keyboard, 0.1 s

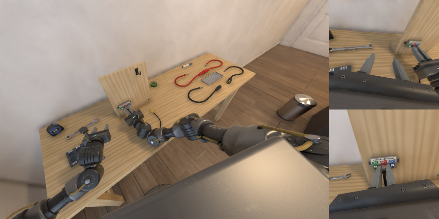R -249 600 498, -62 0 78, 78 -12 62, 13. L -354 567 333, -29 42 86, 95 0 32, 50. Base. Camera 1534, 0 77 64, 100 0 0

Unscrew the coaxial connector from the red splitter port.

R> i8 l10 x5
